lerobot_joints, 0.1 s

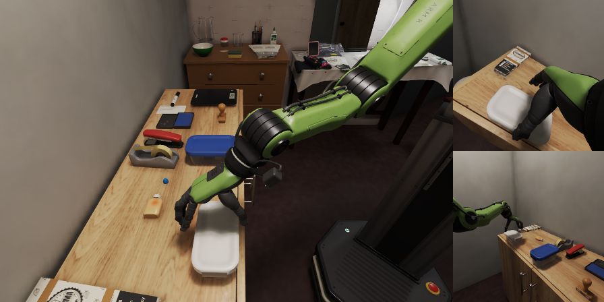R joints 28 16 69 -63 41, 641 -329 907, 11 14 -98, 76 -65 -1, 96, tips 15 -18 120, 21 107 123, 4 112 122, -12 112 119. Torso joints 820. Camera 795 -100 1327, -51 -58 -64, -74 67 -3
{"j1.pos": 27.6, "j2.pos": 16.2, "j3.pos": 69.3, "j4.pos": -62.6, "j5.pos": 40.8, "grip.pos": 100, "thumb_x.pos": 14.7, "thumb_y.pos": -17.6, "thumb_z.pos": 120.1, "index_x.pos": 20.6, "index_y.pos": 107.3, "index_z.pos": 123.5, "middle_x.pos": 4.2, "middle_y.pos": 111.9, "middle_z.pos": 122.5, "ring_x.pos": -12.4, "ring_y.pos": 111.8, "ring_z.pos": 119.1, "t1.pos": 820.0}

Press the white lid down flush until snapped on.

{"j1.pos": 27.7, "j2.pos": 16.1, "j3.pos": 69.6, "j4.pos": -63.1, "j5.pos": 40.8, "grip.pos": 100, "thumb_x.pos": 14.8, "thumb_y.pos": -18.6, "thumb_z.pos": 119.6, "index_x.pos": 21.0, "index_y.pos": 111.6, "index_z.pos": 120.9, "middle_x.pos": 4.3, "middle_y.pos": 112.2, "middle_z.pos": 122.4, "ring_x.pos": -12.3, "ring_y.pos": 111.6, "ring_z.pos": 119.0, "t1.pos": 820.1}
